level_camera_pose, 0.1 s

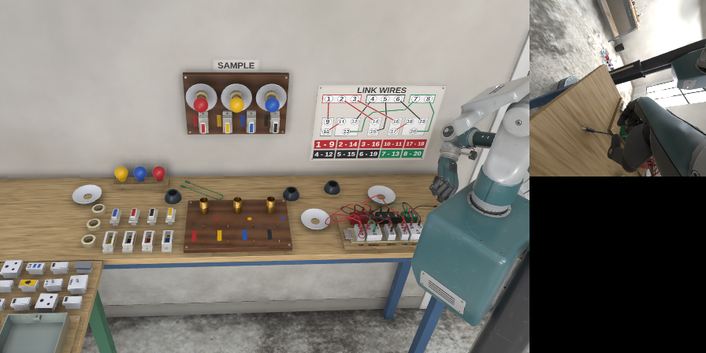R 602 1013 1169, -46 88 -14, 13 -9 -99, 7, tips 18 31 106, 18 63 108, 6 44 75, -10 40 66, -21 39 59. Base. Camera 1916, 2 63 78, 100 -3 0
R651753542454588486513491401007t500500500i500500500m500500500r500500500l500500500 B500500500

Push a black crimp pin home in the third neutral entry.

R651755542467592479534491407007r500500499l501500499
